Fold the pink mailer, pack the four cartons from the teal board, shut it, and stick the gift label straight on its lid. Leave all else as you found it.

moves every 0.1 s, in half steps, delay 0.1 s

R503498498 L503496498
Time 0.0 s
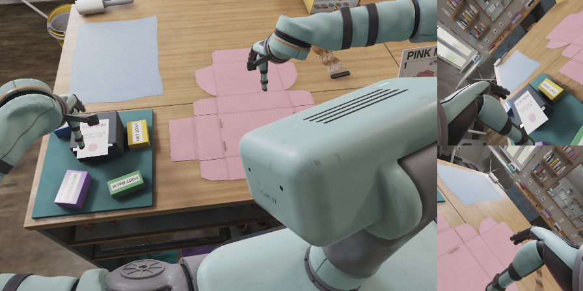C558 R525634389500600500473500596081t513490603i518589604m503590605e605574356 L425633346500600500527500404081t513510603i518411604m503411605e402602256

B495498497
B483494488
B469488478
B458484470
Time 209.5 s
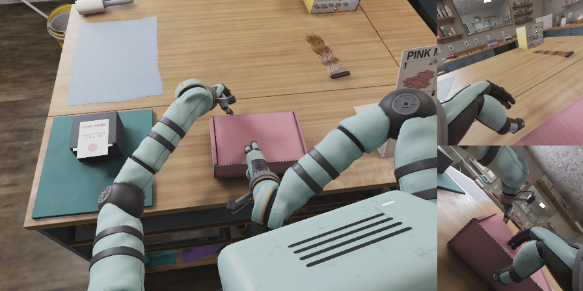C558 R521669343497591542494458591053t513507605i517572605m504573605e582601330 L509671393550587502505500400030t513482604i518439606m504440605e451648305

R500468497 L489458499500498500500
R500442497m500499500 L480438498
R500430497m500501500 L478428497500498500500
R500452497m500502500 L486450495
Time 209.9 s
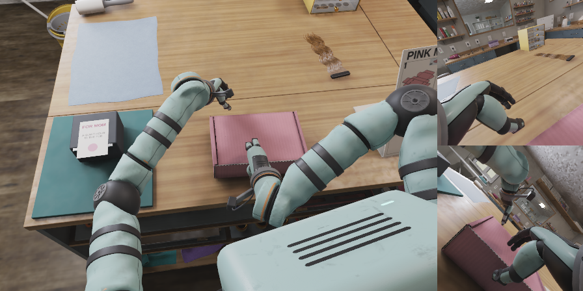C558 R521662343497591542494458591051t513507605i517572605m504570605e583596329 L507664393550586503506500400030t513482604i518439606m504440605e449644306

R500482497
hold
hold
R518492506497494500500t500502500i500497500m500497500 L473474468509494511500
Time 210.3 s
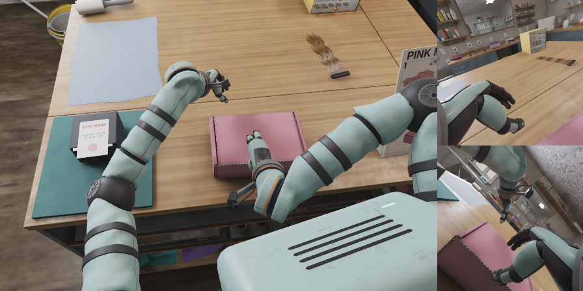C558 R521656343497591542494458591052t513507605i517572605m504572605e585592328 L505658393550587503506500400030t513482604i518439606m504440605e448642307

R537486514493486498500t500507500i500491500m500492500 L446452438517488522500
R544484514492482496500t500501500i500498500m500498500 L439448428521488524500
R544484514492482496500t500508499i500495500m500498500 L439454431520490525500
R545486518491484495500t500501500i500498500m500498500 L437466435518490524500
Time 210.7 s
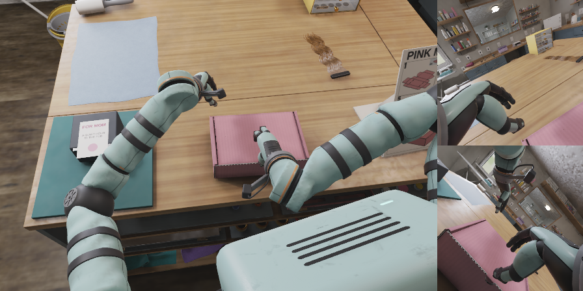C558 R527654345496593537485462591043t513511605i517566605m504567605e598593327 L495650383538591516512512401030t513482604i518439606m504440605e435642301

R543486520491484495500t500504500i500495500m500495500 L435478439517490522500
R542486518492482496500t500504500i500495500m500495500 L430488443516492518500
R544484517490482497500m500495500 L424494442517492515500
R544484517490482497500t500506499i500496499m500498499 L420498440515494513500
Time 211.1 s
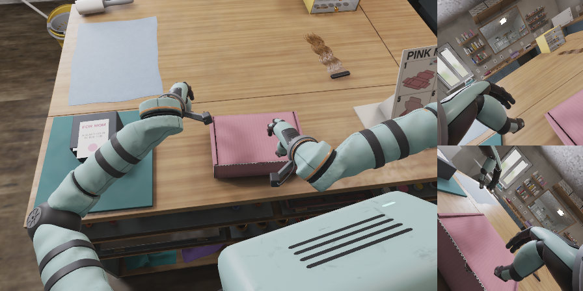C558 R536652350495595530472469591036t513514605i517563605m504564605e616593321 L481645370522593531516528405030t513482604i518439606m504440605e421642291

R544484517492482496500t501517496i500489498m500494498 L415500440515494513500
R544484517492484496500t500502500i500499500m500499500 L410502441517494512500
R542486518492484496500t500509498i500494499m500496499 L409502442517494512500
R542486518491482495500t499492502i500506501m500502501e536490464 L410502443515494513500
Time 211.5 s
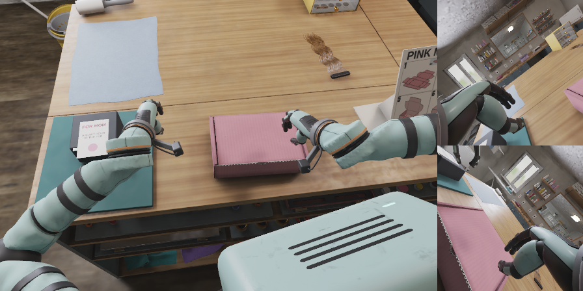C558 R546649354494597523459476588018t514526603i517555604m504559604e630592313 L462646357511589544518542411030t513482604i518439606m504440605e407642273

R543484520491482495500e530490467 L411504445516494510500
R544484517492484496500e528492468 L412504447516494510500
R544486517492484496500 L418506450517496512500
R542484518492482496500 L427506455517496512500
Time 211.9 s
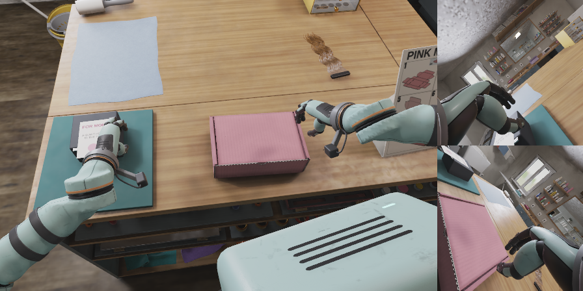C558 R555647358495599516447484583028t513519604i517560605m504560605e638590305 L443646345502584555517554417030t513482604i518439606m504440605e397636248

R543486520491482495500 L435508459514494512500
R545486518491482495500 L443508466513494510500
R545486518492482496500 L452510471515496509500
R542486518492482496500 L466512479515496509500
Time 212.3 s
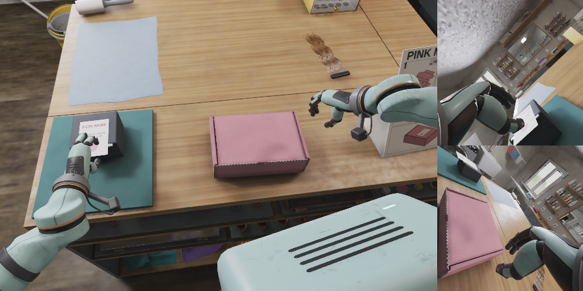C558 R564644363496600508436491576030t512518605i517561605m504561605e642590300 L429648337494577564515564424030t513482604i518439606m504440605e395634228

R542486518492484493500 L479514486513494510500
R544486517492484493500 L489530496
R540486515492484496500 L495544504e513538500
R525490509496490498500 L499528506
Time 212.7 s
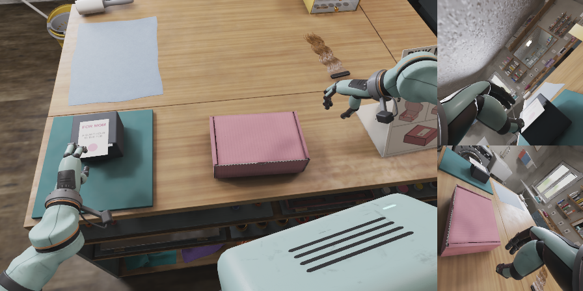C558 R574641367499600502426498568030t512518605i517561605m504561605e643591299 L423653334488571570513571430030t513482604i518439606m504440605e399644221

R508494501499496498500 L501508502
hold
hold
R499498498
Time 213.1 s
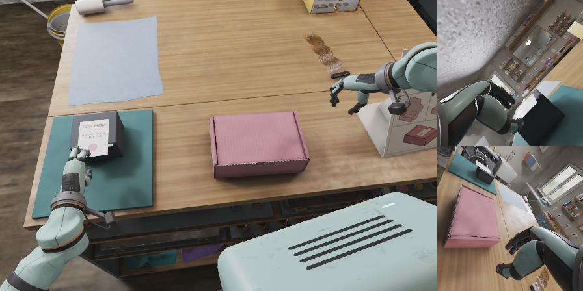C558 R577640368500600500423500564030t512518605i517561605m504561605e643591299 L423657335487571569513571430030t513482604i518439606m504440605e400647221

L500496497
R502498499 L498504504
L497518515
L496524524
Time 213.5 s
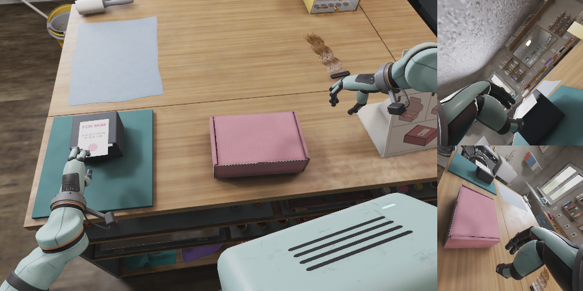C558 R577640368500600500423500564030t512518605i517561605m504561605e643591299 L423657336487571569513571430030t513482604i518439606m504440605e400647221

L496520524503502500500
L496512521
L496506521
L496500521
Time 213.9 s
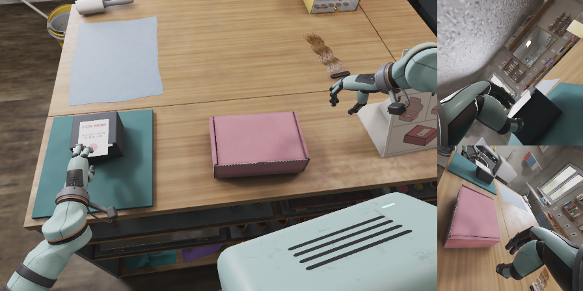C558 R577640368500600500423500564030t512518605i517561605m504561605e643591299 L422662341488570570512571431030t513482604i518439606m504440605e401652225

L498498520
L498498514
hold
L502496499
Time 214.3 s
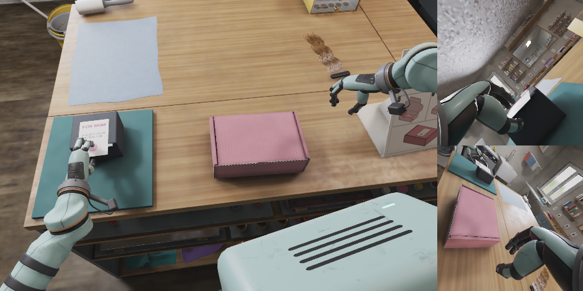C558 R577640368500600500423500564030t512518605i517561605m504561605e643591299 L421663346488570570512571431030t513482604i518439606m504440605e401653230

hold
hold
hold
Lt500497500i500504500m500503500
Lt500495500i500506500m500505500
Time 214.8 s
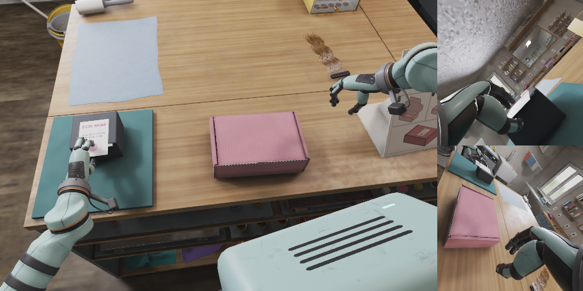C558 R577640368500600500423500564030t512518605i517561605m504561605e643591299 L421663346488570570512571431030t513482604i518439606m504440605e401653230

Lm500505500
Lt500495500i500506500m500505500
Lt500496500i500506500m500505500
Lt500496500i500506500m500505500
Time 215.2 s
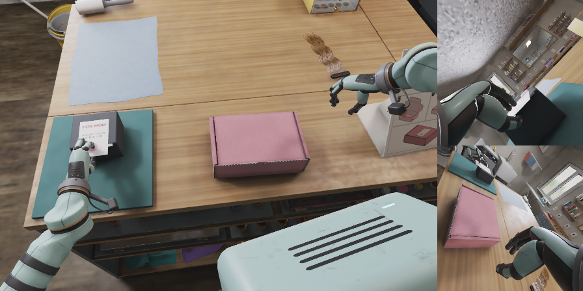C558 R577640368500600500423500564030t512518605i517561605m504561605e643591299 L421663346488570570512571431018t513477604i518446606m504445605e401653230

Lt500496500i500506500m500505500
Lt500496500i500506500m500506500
Lt500495500i500506500m500506500
Lt500495500i500506500m500506500
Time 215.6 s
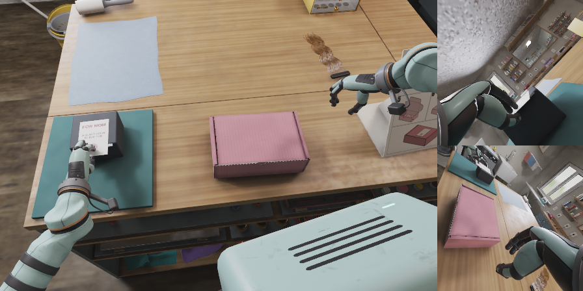C558 R577640368500600500423500564030t512518605i517561605m504561605e643591299 L421663346488570570512571431008t513472605i518453606m504452606e401653230

Lt500495500i500502499m500506500
Lt500496499i499504499m500502499
Lt501491497i499507497m500503497
Lm500503497
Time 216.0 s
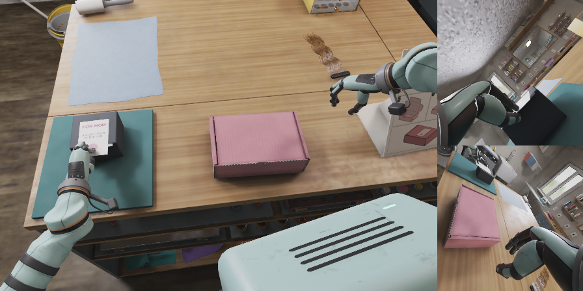C558 R577640368500600500423500564030t512518605i517561605m504561605e643591299 L421663346488570570512571431005t513472605i518456606m503454607e401653230

hold
L500490497503500500500
L499480496508500501500i499507498
L501468494511500501500t500492497i499508497e500498497
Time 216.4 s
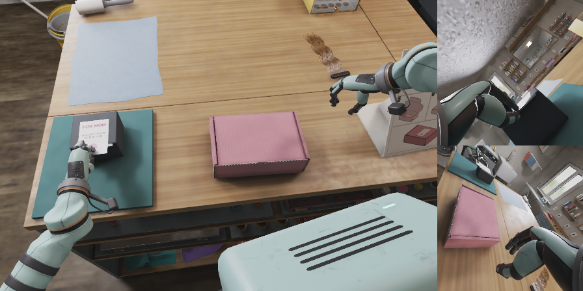C558 R577640368500600500423500564030t512518605i517561605m504561605e643591299 L421661346488569572512573432000t513469604i518457606m503456605e402653230

L501456492511500501500t500493498i499509497m500502500e498494497
L502448486515500503500t500492497i499510496m500503499e501500492
L502446480518500504500t501492497m500504498e506508488
L504442476518500504500t501490497i499509496m501505498
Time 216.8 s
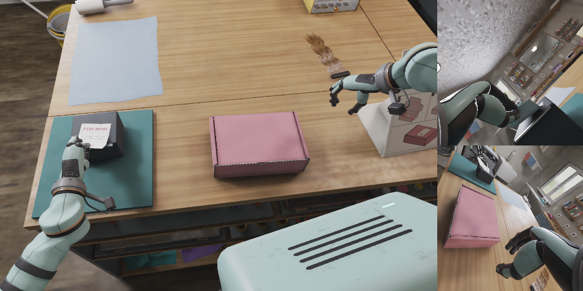C558 R577640368500600500423500564030t512518605i517561605m504561605e643591299 L421652344486561578510579440000t513467604i518459605m503456605e402653228

L505442473517500502500
L505442471514500502500t501489496
L507444469511500501500
L515462483508500501500
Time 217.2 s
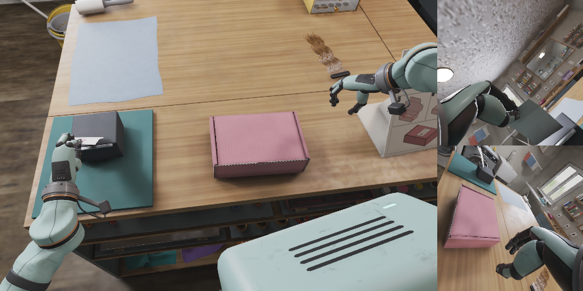C558 R577640368500600500423500564030t512518605i517561605m504561605e643591299 L422640339486552584509586449000t513467604i517460605m504457605e402653223

L525484503
L541494516500502500500e499508541
L557496524500504500500e502512557
L571494529e511524573
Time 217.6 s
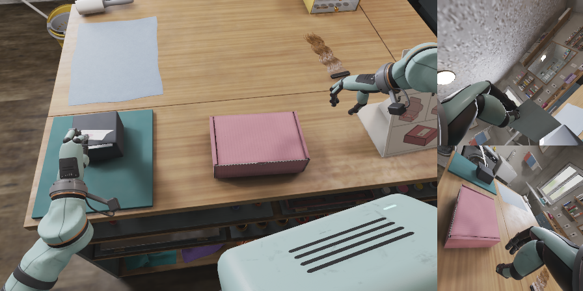C558 R577640368500600500423500564030t512518605i517561605m504561605e643591299 L429636340486550586508587451000t513467604i517460605m504457605e402654227

L582494530500502500500e523532584
L588494528500504500500e533538588
L589496527m500505497e542540589
L588496522e548538584
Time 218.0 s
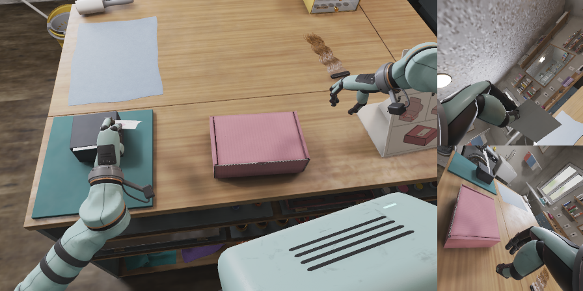C558 R577641368500600500423500564030t512518605i517561605m504561605e643591299 L447636348487549586507587451000t513467604i517460605m504457605e407661244

L586496516500504500500
L583496512
L579496507
L579498504e560524554
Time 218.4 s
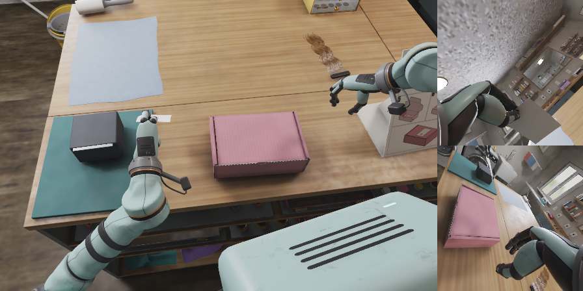C558 R577640368500600500423500564030t512518605i517561605m504561605e643591299 L465636352488549586506587451000t513467604i517460605m504458604e418670261

L581498506500504500500
L582498507t501490497
L583498506e571516546
L585498505e572510543
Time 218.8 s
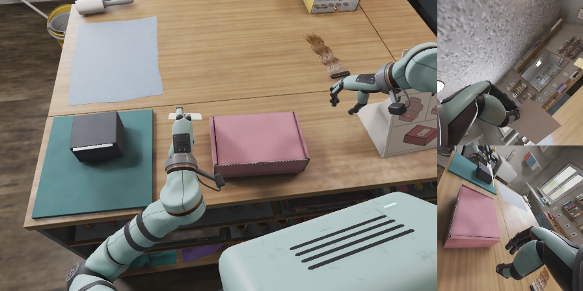C558 R577640368500600500423500564030t512518605i517561605m504561605e643591299 L484636355489549586506587451000t513467604i517460605m504458604e433675273

L585498505500502500500e572506537
L585498505e571504533
L586498503e573500529
L589498504499504498500e574496526
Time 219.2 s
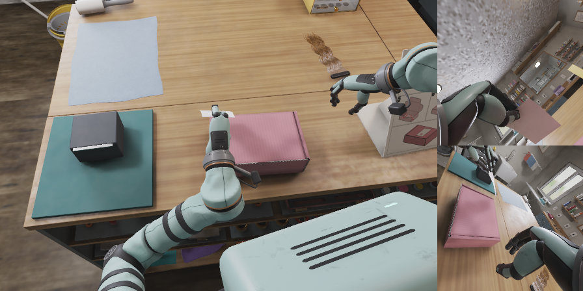C558 R577641368500600500423500564030t512518605i517561605m504561605e643591299 L503636357490549586505587451000t513467604i517460605m504458604e449677282

L589500504e573494525
L591500503t502490497i499508497m500505497e573490522
L585500502
L551498501
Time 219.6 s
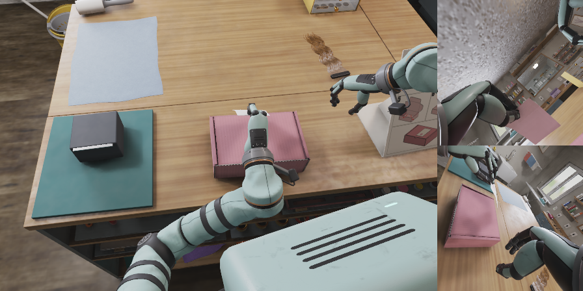C558 R577640368500600500423500564030t512518605i517561605m504561605e643591299 L523637359491550586505587450000t513467604i517459605m504458604e467676288

L514496499
L498496497
L495498497502502499500
hold
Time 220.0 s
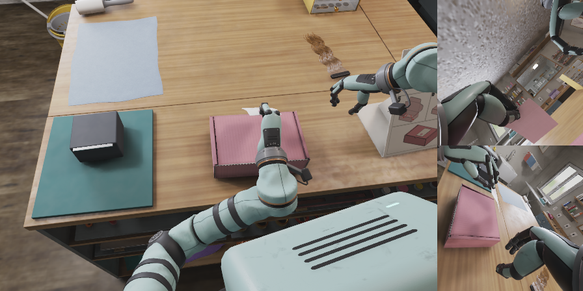C558 R577640368500600500423500564030t512518605i517561605m504561605e643591299 L528637359492550586505587450000t513468604i517460605m504458604e472675289

hold
L499496498
hold
L496496498
hold
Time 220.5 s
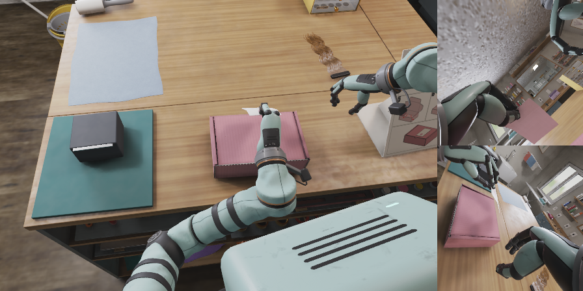C558 R577641368500600500423500564030t512518605i517561605m504561605e643591299 L528637359492550587505587451000t513468604i517460605m504458604e472675288

L496496498
hold
hold
R473498501500494500500 L500510497
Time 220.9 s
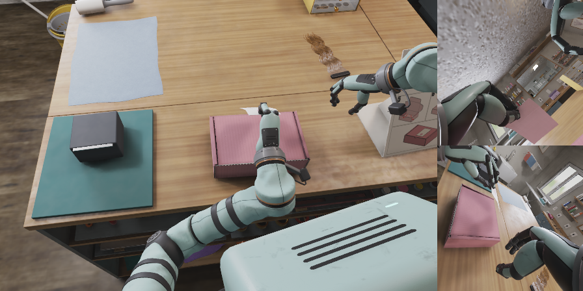C558 R577641368500600500423500564030t512518605i517561605m504561605e643591299 L527637359492550587505587451000t513468604i517460605m504458604e472675289

R448500502500486500500 L502524496498500501500
R437502504500484500500 L499530496498502501500
R436504502501484502500e466498537 L498530494
R436506499501486502500 L499528493
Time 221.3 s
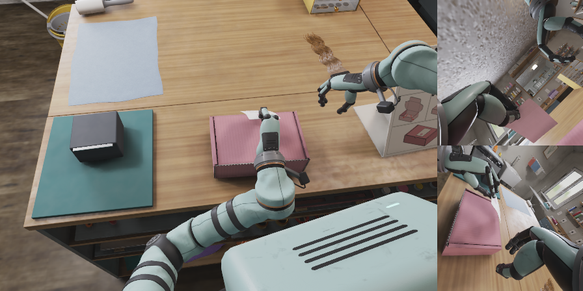C558 R568641369500600499418501558030t512518605i517561605m504561605e638591305 L528642359492550586504587450000t513468604i517460605m504458604e470676287

R436506499501486502500 L501524492e488504494
R430506501501486502500 L500522487
R423508502500488500500 L499522483
R416510503502488499500 L500524477
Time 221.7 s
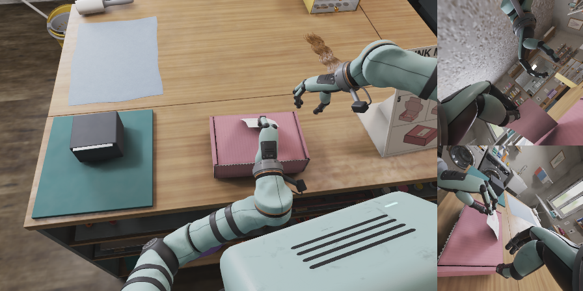C558 R554643370499600500412500548030t512518605i517561605m504561605e630591312 L528648357492550586504587450000t513468604i517460605m504458604e468678284

R410512502503488500500 L499524476
R414516501501488502500 L499528476
R425518498500488500500 L498534478
R443524499500490500500 L501532482
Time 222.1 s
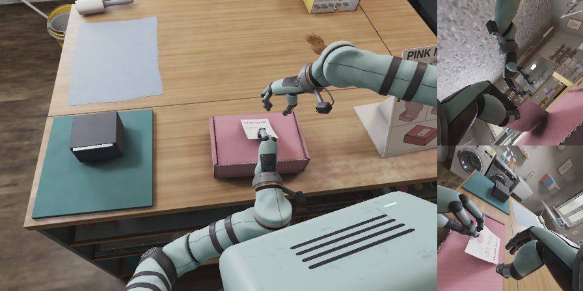C558 R535647370500600500408500540030t512518605i517561605m504561605e617594321 L528654353492550586504587450000t513468604i517460605m504458604e467682280

R463532498501492502500 L500524487
R483546498e483524514 L499512493
R495554497e490526510
R499544498e495522507 L500498497
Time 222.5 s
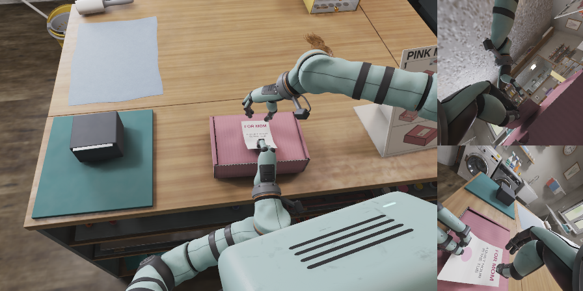C558 R526655370500600499406500534030t512518605i517561605m504561605e610598325 L528660350493550586504587450000t513468604i517460605m504458604e466684277

R500524497
R500514497
R498508497
hold
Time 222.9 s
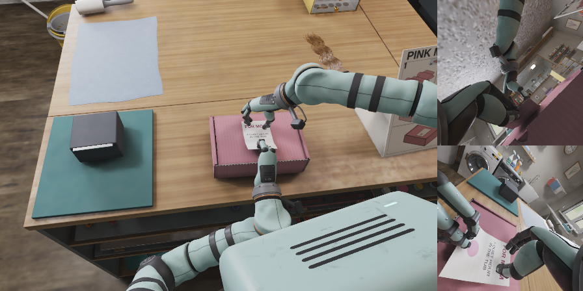C558 R527662370500600500406500534030t512518605i517561605m504561605e610601326 L529660350492550586504587450000t513468604i517460605m504458604e466684276

R500498497
R500496497
hold
hold
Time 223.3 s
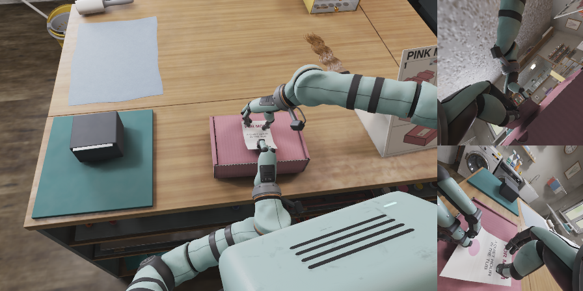C558 R527663370499600500406500534030t512518605i517561605m504561605e610602326 L529660350493550586504586450000t513468604i517460605m504458604e466684276

hold
R498496497
hold
R499496496
R499496496
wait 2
Lt500495499i500504499m500502499
R499496496 Lt501500500i500499500m500501500
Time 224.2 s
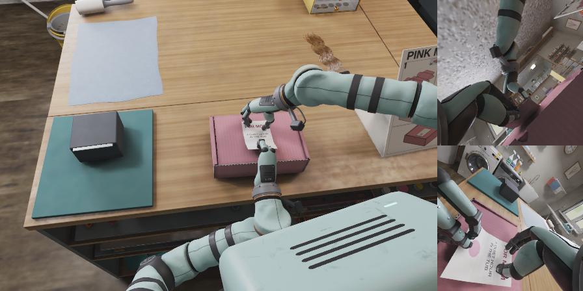C558 R526663370499600500406500534030t512518605i517561605m504561605e610601326 L529660350493550586504586450000t513468604i517460605m504458604e466684276

Lt500501500m500499500
R499498496 L499498496t500501500i500498501m500498500
R498498494 L499498486t500502500i500496501m500497500
R498498494 L499496473t500502499i500494501m500496500e495504494
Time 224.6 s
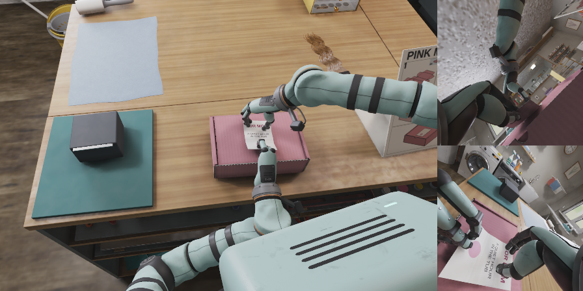C558 R526663369499600500406500534030t512518605i517561605m504561605e610601326 L529660350493550586504586450000t513470605i517460605m504457604e466684276

R499500496 L501494466t500509499i500484501m500491500
R499502496500498500500 L495494468t500513499m500489501
R499508496 L462492484494500499500t500513499m499490501
R500512497 L427488501487500500500t500510500i501494499e449502489
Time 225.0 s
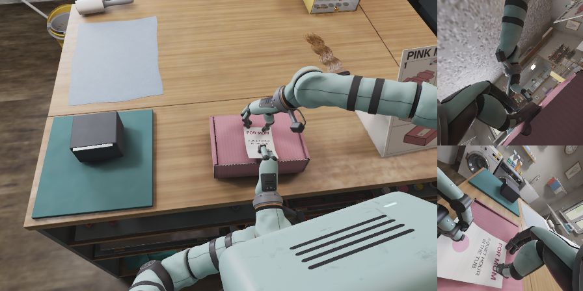C558 R526663369499600500406500534030t512518605i517561605m504561605e610602326 L529660344493550586504586450014t513476604i517449606m504450604e466685274

L425486515481502495500t500506500e452496497
R499506498 L440488524474506490500e470494503
R499506498 L453486534467510487500t498501500e481492512
Rt498499500 L461486541467510487500t498499500e490486520
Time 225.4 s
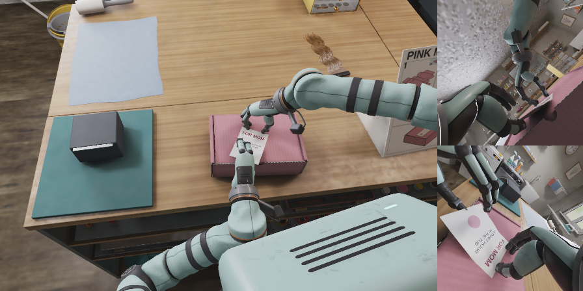C558 R526664369499600500406499534029t514519604i517561605m504560605e610602326 L515658346497562578506578438030t514486604i518444605m503444605e457685272

Rt497498500 L471488541467512487500t498497500e497484525
L477492536467512487500t497495500e504484528
Ri501499501m500501501 L485494527468512492500t498495500
Rt499499500 L492494519469514496500t498495501
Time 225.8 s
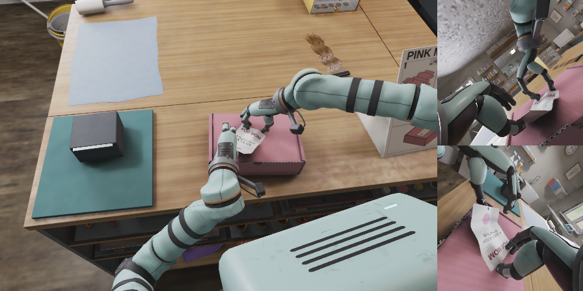C558 R526664369499600500406499534029t513519604i517561605m504560605e610602326 L508657354511579560507559420029t513484604i518443605m503444605e456682277

L494496515470514498500t499496501e502474534
L493498513469514499500e494470538
Rt501500500 L493498513468516497500t501498500e491468537
L494500512469516496500e494468535
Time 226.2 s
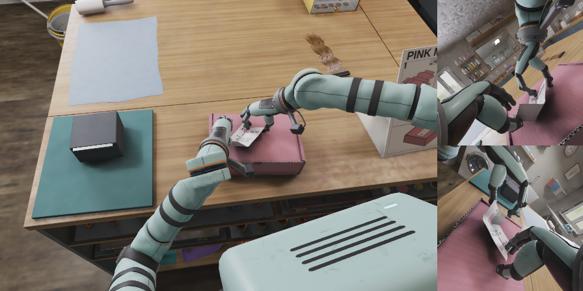C558 R526664369499600500406499534030t512518604i518560606m504560605e610602326 L506657357518591538499539408024t511480605i518443605m503444605e456677284

L493502511470514498500
L493504511472514497500t501500500
L496506508475512497500t501501500
Ri500501500 L498508507479510499500
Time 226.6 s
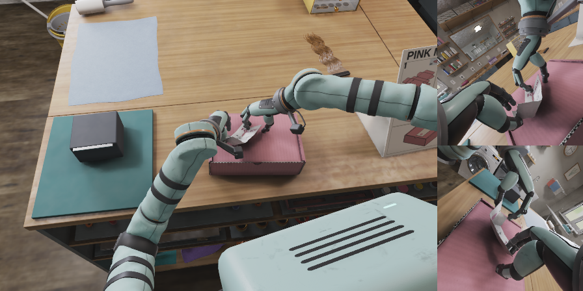C558 R526664369499600500406499534030t513518604i518560606m504560605e610602326 L505659359524596514489517402023t512479605i518443605m503444605e456671290

L498514504487508500500
L498520501t501501500
Ri499501500 L499528498
L500528497500498500500t501502500
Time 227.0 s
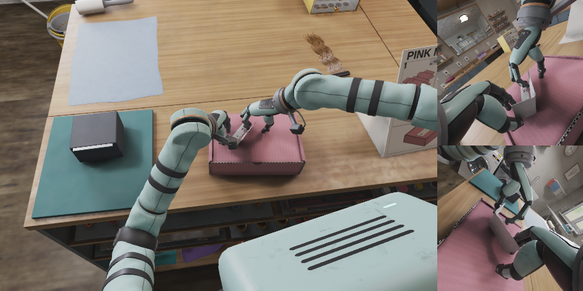C558 R526664369499600500406499534030t513518604i518560605m504560605e610602326 L505662360525597502483507402023t512479605i518443605m503444605e456670292

Rm499502500 L500518497
Lm500500501
Lt500497499i500504499
Rm500501501 Lt501489498i499508498m500503500
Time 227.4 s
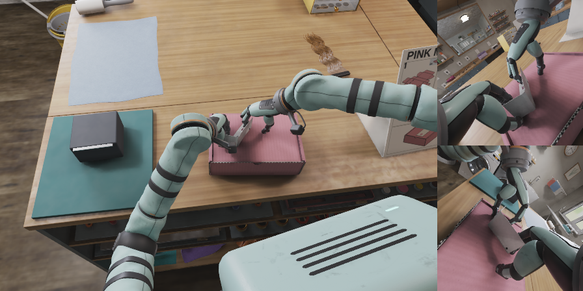C558 R526664368499600500406499534031t513518604i517561605m503561605e610603326 L505665360525597503484508402023t513478604i518443605m504443604e455671290

Rt499493500 Lt501482495i499513496m500505499
Rt497482501 Lt501480494i499511496m500506499
Rt497482501 Lt500489496i500507498
Rt496481499 Lt500501500i500498501m500503501
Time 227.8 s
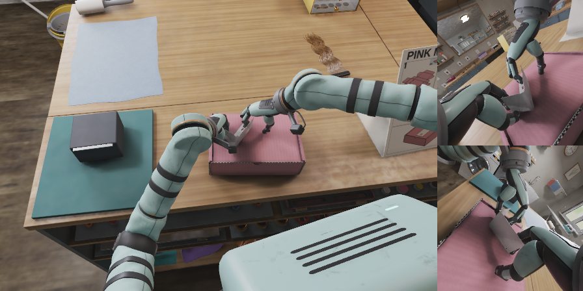C558 R526664369499600500406499534036t512513605i517561605m503561605e610603326 L505665360525597504484508402004t513466601i517455602m504444602e455671290

Rt495477495 Lt500510503i501493503m499501503
Rt497480494 Lt500512504i500492503m499500503
Rt498489496
Rt500497499 Lt500510502i500494501m500500503
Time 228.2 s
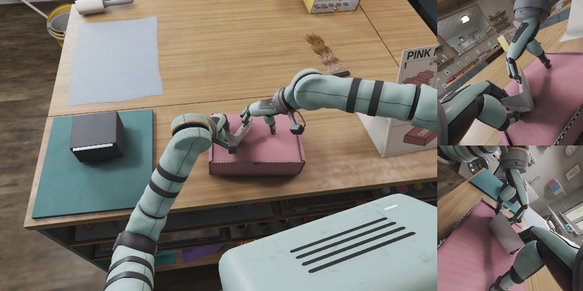C558 R526664369499600500406499534060t507488602i517561605m503561605e610603326 L505665360525597504484508402011t513470602i518450604m504444603e455671290

Rt500501500 Lt499510502m500499503
Lt499511502
Lt499511502m499499503
Lt499511502m499499503
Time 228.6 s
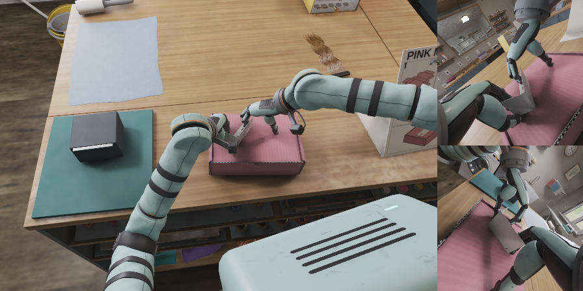C558 R526664369499600500406499534062t507486601i517561605m503561605e610603326 L505665360525597504484508402017t514474604i518444605m504444604e455671290

Rt500501501 Lt499511502
L500512497496500501500t498511501m499498503
Rt501500500 L499508496493502501500
Lm500498503
